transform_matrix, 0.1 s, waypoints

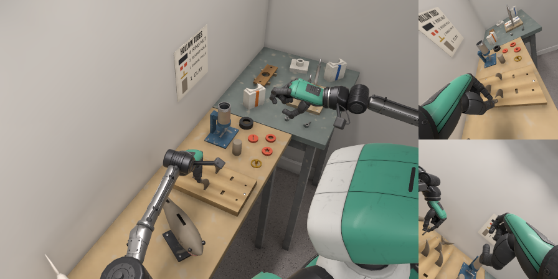R 505 -221 343, 56 33 -76, 61 46 65, 15, tips 17 26 106, 17 68 108, 6 43 74, -10 41 66, -21 39 59. L 562 22 145, -2 -10 -99, -75 66 -5, 0, tips 15 -40 125, 16 -55 125, 7 -45 65, -10 -42 58, -21 -41 52. Base. Camera -103 437 1056, 59 -41 -69, -57 -82 -1
right matrix: -0.561 0.609 0.560 0.505 0.826 0.456 0.332 -0.221 -0.053 0.649 -0.759 0.343; gripper: 0.015; thumb: 0.017 0.026 0.106; index: 0.017 0.068 0.108; middle: 0.006 0.043 0.074; ring: -0.010 0.041 0.066; little: -0.021 0.039 0.059
left matrix: -0.657 -0.753 -0.022 0.562 -0.748 0.655 -0.102 0.022 0.091 -0.051 -0.995 0.145; gripper: 0.000; thumb: 0.015 -0.040 0.125; index: 0.016 -0.055 0.125; middle: 0.007 -0.045 0.065; ring: -0.010 -0.042 0.058; little: -0.021 -0.041 0.052
base: 0.000 0.000 0.000

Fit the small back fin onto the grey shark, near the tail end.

right matrix: -0.565 0.606 0.560 0.505 0.823 0.462 0.331 -0.221 -0.058 0.648 -0.760 0.343; gripper: 0.014; thumb: 0.017 0.025 0.106
left matrix: -0.781 -0.622 -0.051 0.561 -0.615 0.781 -0.110 0.037 0.108 -0.054 -0.993 0.151; thumb: 0.017 -0.049 0.123; index: 0.017 -0.047 0.123; middle: 0.007 -0.045 0.064; ring: -0.010 -0.041 0.058
